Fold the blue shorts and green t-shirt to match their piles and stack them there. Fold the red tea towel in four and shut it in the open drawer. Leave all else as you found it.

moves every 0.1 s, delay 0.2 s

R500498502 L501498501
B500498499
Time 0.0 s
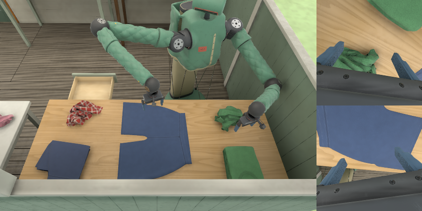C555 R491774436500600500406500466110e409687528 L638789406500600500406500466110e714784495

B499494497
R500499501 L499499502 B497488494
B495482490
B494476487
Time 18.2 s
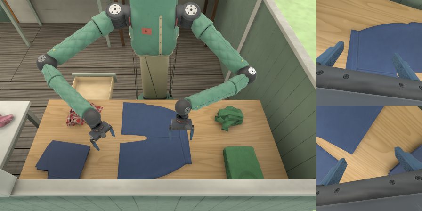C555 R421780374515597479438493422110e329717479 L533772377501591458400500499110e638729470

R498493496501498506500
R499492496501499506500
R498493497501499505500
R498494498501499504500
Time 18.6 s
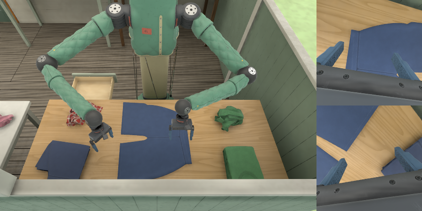C555 R420777371506598481441488420110e332713475 L533772377501591458400500499110e638729470

R499496499501499503500
R500496499
R500496500500499501500
hold
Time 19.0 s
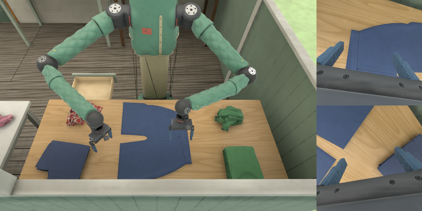C555 R419775370501598483443486419110e333712473 L533772377501591458400500499110e638729470

hold
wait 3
R502499500
hold
hold
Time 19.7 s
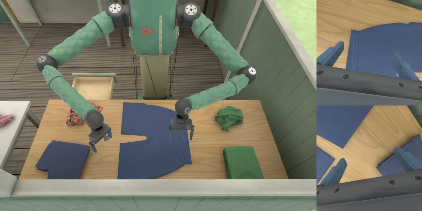C555 R419775370500598483444486419110e333712473 L533772377501591458400500499110e638729470

hold
R502501498500499500497 L502501500501504499497
R505504495501497501492 L503505499502508498492
R508508491502495501500 L505510497502512498500
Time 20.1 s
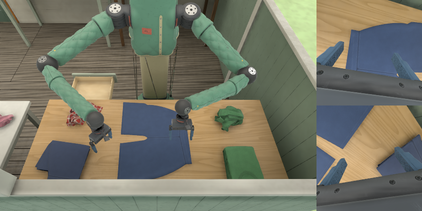C555 R419776369501598483444486418110e334712472 L533772376500591458400501501110e638729470

R509511487502494501494 L507513496503515497491
R510513485501493500500 L508515496504517496500
R509513485501493501494 L507514496504518496494
R509512487501494501500e522505481 L507513496503517497500
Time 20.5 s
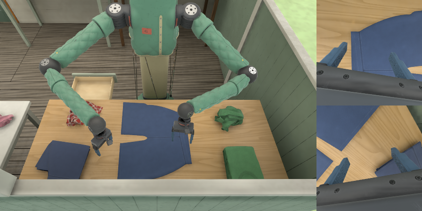C555 R423781363501599485452488413096e339715468 L535778375496593463403505522096e639729471

R509512487502494501495 L507513497503517497494
R509512486502493500500 L508514497504517496500
R509512486501493500494 L508514496504517496495e493497493
R509512486501493501500 L507514496504517496500
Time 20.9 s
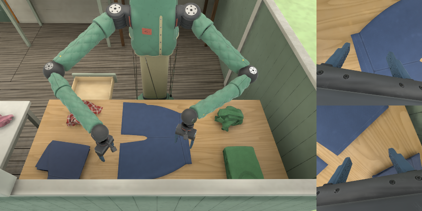C555 R427787357501599489460490409085e346716462 L538784373492595470412508547084e640729471

R508512486502493501494 L507513496504517496494
R509513486502493501500 L507514497504517496500
R509513486501494501495 L507514496503517496494
R509512487501493501500 L507514496503517496500
